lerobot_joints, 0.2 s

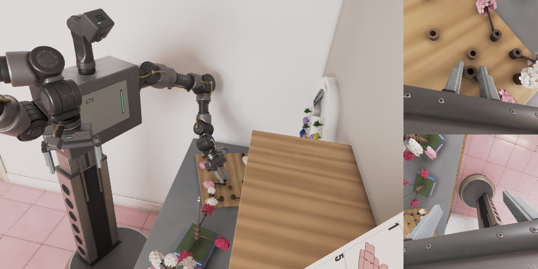R joints 154 41 -118 130 -74 47 -149, 362 -282 540, 0 0 -100, -60 -80 0, 110. L joints 28 71 -90 107 16 -31 -104, 424 435 41, 67 -7 -74, -11 -99 0, 27. Torso joints 831. Base. Camera 1014 -626 1086, -48 69 -54, 80 60 5
{"right_j1.pos": 154.4, "right_j2.pos": 41.4, "right_j3.pos": -118.0, "right_j4.pos": 130.1, "right_j5.pos": -74.2, "right_j6.pos": 46.6, "right_j7.pos": -149.5, "right_grip.pos": 100, "left_j1.pos": 28.2, "left_j2.pos": 70.7, "left_j3.pos": -90.3, "left_j4.pos": 107.2, "left_j5.pos": 16.2, "left_j6.pos": -31.3, "left_j7.pos": -104.0, "left_grip.pos": 25, "t1.pos": 830.9, "forward.pos": 0.0, "left.pos": 0.0, "turn_left.pos": 0.0}

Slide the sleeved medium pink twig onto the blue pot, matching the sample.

{"right_j1.pos": 154.5, "right_j2.pos": 41.4, "right_j3.pos": -118.0, "right_j4.pos": 129.9, "right_j5.pos": -74.3, "right_j6.pos": 46.6, "right_j7.pos": -149.7, "right_grip.pos": 100, "left_j1.pos": 29.1, "left_j2.pos": 68.8, "left_j3.pos": -92.3, "left_j4.pos": 108.9, "left_j5.pos": 19.8, "left_j6.pos": -40.2, "left_j7.pos": -100.1, "left_grip.pos": 25, "t1.pos": 830.0, "forward.pos": -0.2, "left.pos": 0.0, "turn_left.pos": 0.0}
